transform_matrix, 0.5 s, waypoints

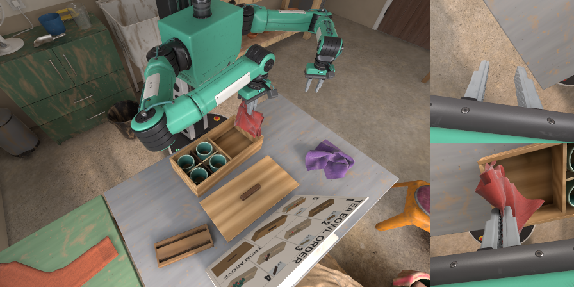R 449 -151 212, 0 -2 -100, -16 -99 2, 3. L 524 230 122, -1 0 -100, -83 -56 1, 35. Base. Camera 772 -667 800, -43 42 -80, 73 69 -3
right matrix: 0.987 -0.159 0.001 0.449 -0.159 -0.987 -0.024 -0.151 0.005 0.023 -1.000 0.212; gripper: 0.003
left matrix: 0.565 -0.825 -0.009 0.524 -0.825 -0.565 -0.002 0.230 -0.004 0.009 -1.000 0.122; gripper: 0.035
base: 0.000 0.000 0.000

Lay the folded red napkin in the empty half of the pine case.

right matrix: 0.995 -0.102 0.000 0.414 -0.102 -0.995 0.000 -0.222 0.000 0.000 -1.000 0.215; gripper: 0.000
left matrix: 0.565 -0.825 -0.008 0.523 -0.825 -0.565 -0.001 0.229 -0.004 0.008 -1.000 0.122
